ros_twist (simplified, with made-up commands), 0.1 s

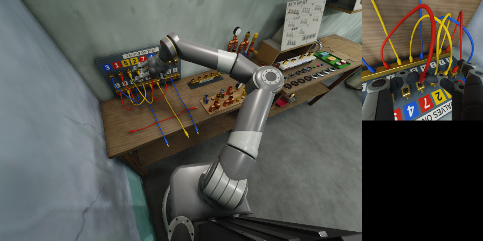R 681 258 195, 37 49 -79, -28 87 41, 9, tips 0 -19 157, 30 93 177, 0 14 160, -30 95 176. Base. Camera 11 148 692, 56 -6 -83, -11 -99 0

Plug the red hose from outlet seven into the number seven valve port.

twist: {linear: {x: 0.000, y: 0.000, z: 0.000}, angular: {x: 0.00, y: 0.00, z: 0.00}}
gripper: {position: 0.000}
thumb: {thumb_x: 0.000, thumb_y: 0.000, thumb_z: 0.000}
index: {index_x: 0.000, index_y: 0.009, index_z: 0.002}
middle: {middle_x: 0.000, middle_y: -0.003, middle_z: -0.009}
ring: {ring_x: 0.000, ring_y: 0.003, ring_z: -0.010}
cmd_vel: {linear: {x: 0.000, y: 0.000}, angular: {z: 0.00}}
